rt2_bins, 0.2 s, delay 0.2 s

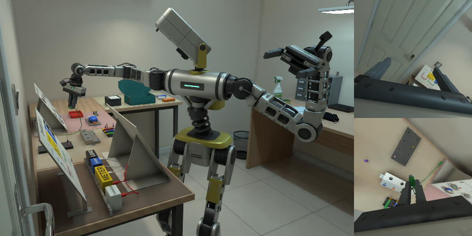R 213 -686 216, 12 -23 -97, 23 -94 25, 12. L 339 406 514, 91 -41 -10, -34 -85 40, 110. Base. Camera 1191 522 581, -84 -46 -28, -49 87 2

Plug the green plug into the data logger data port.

0 128 108 146 125 105 112 255 128 128 128 128 128 128 0 128 128 128
